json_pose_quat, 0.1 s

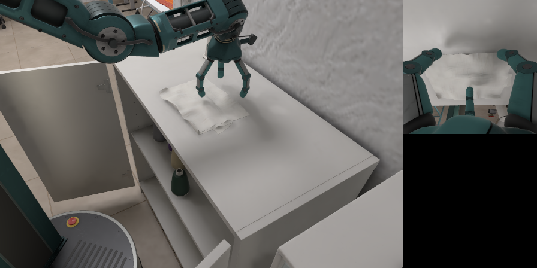R 450 427 841, 1 -1 -100, 26 -97 1, 115, tips 0 -68 152, 57 33 152, -55 32 152. Camera 570 -262 1287, -19 72 -67, 97 26 1
{"arm": {"position": [0.450, 0.427, 0.841], "rotation": [0.007, 0.992, 0.129, 0.002], "gripper": 0.115, "thumb": [0.000, -0.068, 0.152], "index": [0.057, 0.033, 0.152], "middle": [-0.055, 0.032, 0.152]}}

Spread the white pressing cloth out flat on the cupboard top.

{"arm": {"rotation": [0.007, 0.991, 0.130, 0.002], "gripper": 0.097, "thumb": [0.000, -0.061, 0.152], "index": [0.046, 0.027, 0.152], "middle": [-0.044, 0.026, 0.152]}}
